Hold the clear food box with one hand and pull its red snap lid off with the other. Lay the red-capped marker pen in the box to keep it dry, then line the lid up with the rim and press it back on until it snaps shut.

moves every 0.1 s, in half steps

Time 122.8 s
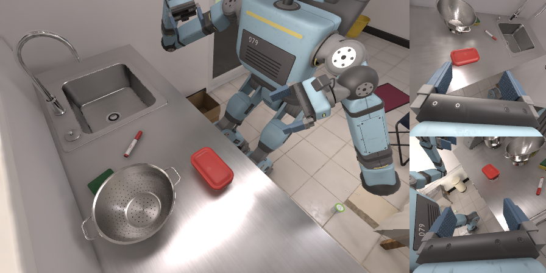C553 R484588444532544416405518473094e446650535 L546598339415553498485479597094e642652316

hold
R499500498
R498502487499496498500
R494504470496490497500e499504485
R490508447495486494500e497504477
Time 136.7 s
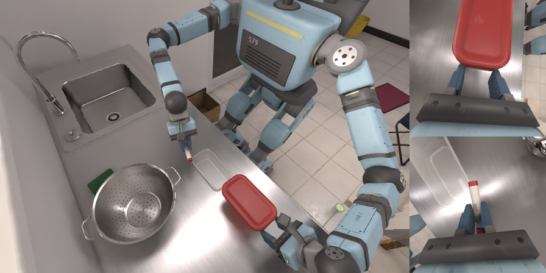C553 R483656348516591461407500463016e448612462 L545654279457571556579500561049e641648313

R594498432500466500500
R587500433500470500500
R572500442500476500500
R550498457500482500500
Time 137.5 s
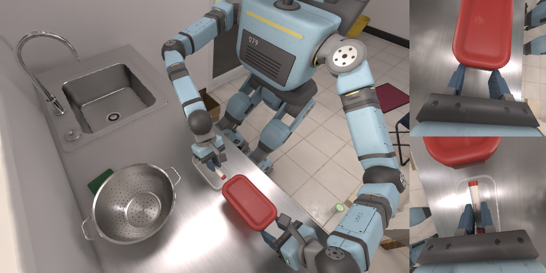C553 R506656330526591467421500439016e466613441 L545654279457571556579500561049e641648313

hold
hold
R498518501
R498538501
R498552501501500497500
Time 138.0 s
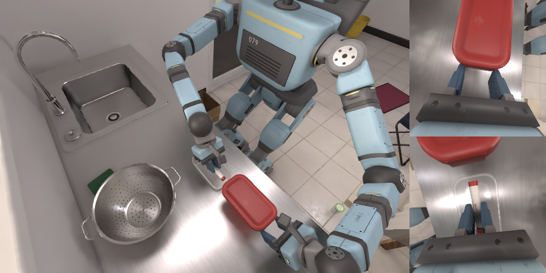C553 R506658330526591467421500439016e466615442 L545654279457571556579500561049e641648313

R498554501
R499546503
R501534502
R500526500
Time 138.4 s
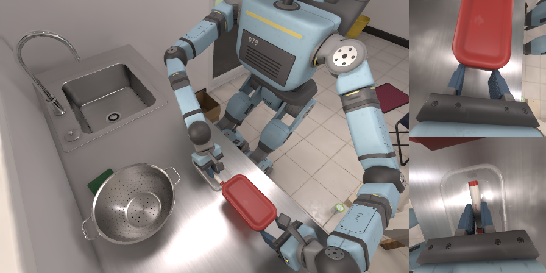C553 R506670330527591467421501439016e467621442 L545654279457571556579500561049e641648313

R500522500
R500514500
hold
R500502500500498500500
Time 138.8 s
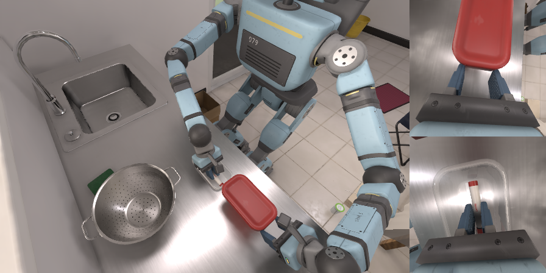C553 R506672330526591467421500439016e468622442 L545654279457571556579500561049e641648313

hold
hold
R500502500499500498519
hold
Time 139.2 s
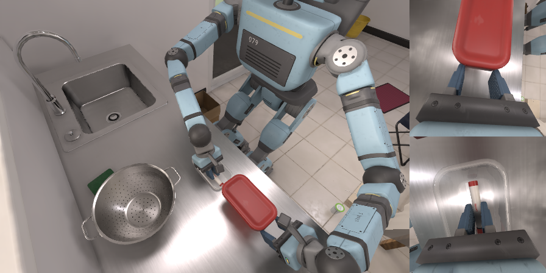C553 R506672330526591467421500438016e468622442 L545654279457571556579500561049e641648313

hold
hold
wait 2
R500498500
R500480500
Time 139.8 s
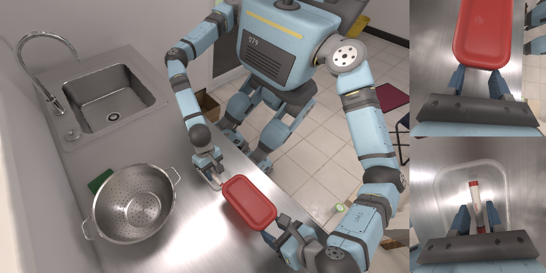C553 R506672331527591467421500438035e467622442 L545654279457571556579500561049e641648313

R500454500
R499428503
R495414507499500498500 L497498504
R475428530492500493500 L486496520497500499500
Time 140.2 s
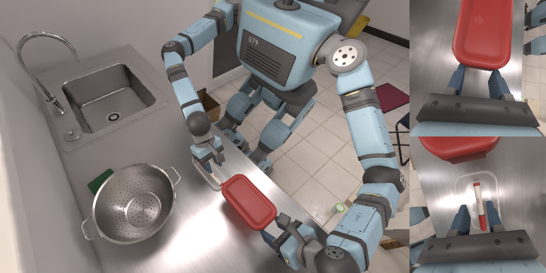C553 R505656332528590466422501438035e465615443 L545654280457571556579500561049e641648313

R454450556483500488500 L471492541496500495500
R444466572479500484500 L451486564491500491500
R443470575478500482500 L439482581488500490500
R446472571480500483500 L438482586488500490500
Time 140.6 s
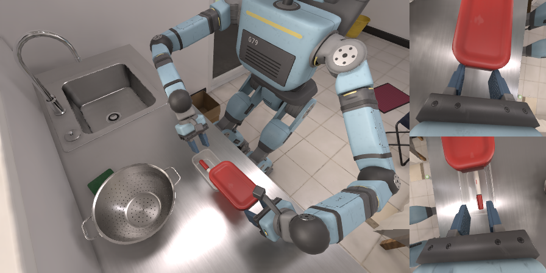C553 R493648347537580452421500438035e449618462 L534651295462578550579499561049e637649313

R448476568481500485500 L441482580489500492500
R459482553485500487500 L453486563491500495500e459510502
R471488536488500490500 L466490544494498496500
R486492516 L484496521
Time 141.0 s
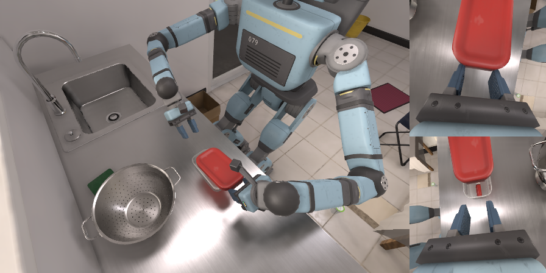C553 R485644357544571444421500439035e442623479 L524648307465582545579500562049e629650313

hold
R502500499 L502500499
hold
L500500500
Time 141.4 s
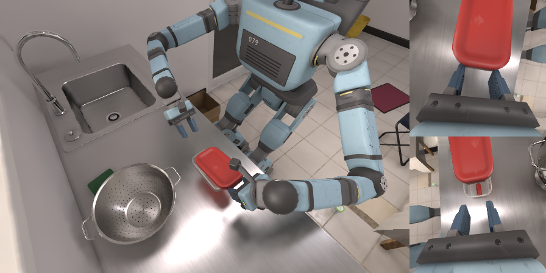C553 R485644358544571444421500438035e441623480 L524648308465582545579500562049e628650313

R500500500
hold
hold
L486504518
L474510533499502498500
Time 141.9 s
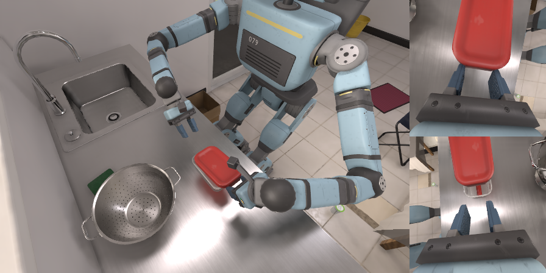C553 R485644358544571444421500438035e441623480 L522649310465582545579500561049e627651313

L470518539
L473524536
L485530523
L495532509
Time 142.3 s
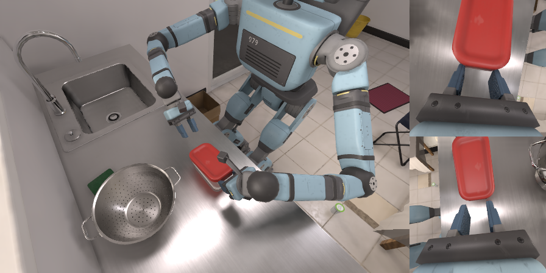C553 R485644358544571444421500438035e441623480 L518654316466583545579499561049e624654315

L504524494501500502500
L509516487504500503500
L510518488507500505500
L507524492511500508500
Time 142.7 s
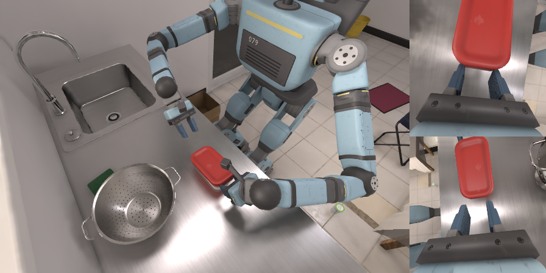C553 R485644358544571444421500438035e441623480 L519659314463580548579500561049e627655316

L504530494513500509500
L501530497514500511500
L500530500514500511500
L502524499512498510500
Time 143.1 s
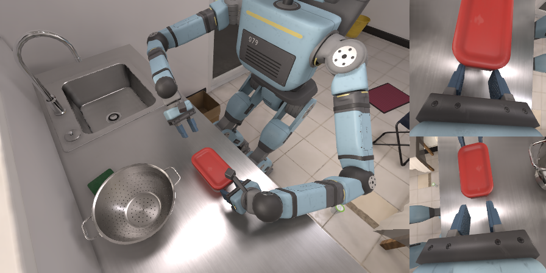C553 R485644358544571444421500438035e441623480 L520665313458571556579499561049e629660319

L502514499507498505500
hold
hold
hold
hold
